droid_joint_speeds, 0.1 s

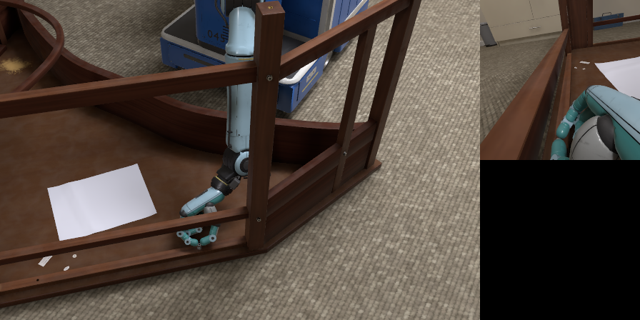R joints -32 105 26 26 63 -40 31, 973 312 51, 55 39 -74, 57 -82 0, 0, tips 21 43 129, 22 65 130, 8 53 76, -12 49 68, -26 49 61. Camera 1666 823 1287, -60 -34 -72, -51 86 2

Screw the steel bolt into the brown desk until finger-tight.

[0.00, 0.00, 0.01, -0.01, 0.00, 0.00, 0.00, 1.00, 0.000, 0.000, 0.000, 0.000, 0.000, 0.000, 0.000, 0.000, 0.000, 0.000, 0.000, 0.000, 0.000, 0.000, 0.000]
